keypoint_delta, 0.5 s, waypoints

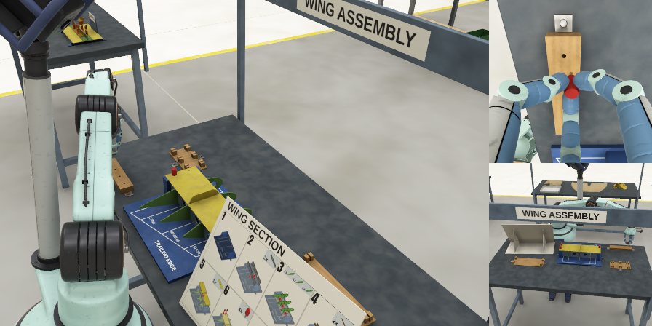R -448 858 1404, 0 100 0, 100 0 0, 9, tips 0 -10 146, 11 6 146, -13 7 147. Base. Camera 939, 0 54 84, 100 -1 0

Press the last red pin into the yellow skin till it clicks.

R616463446481499499520499499t500528481i467481470m535478468 B500500500
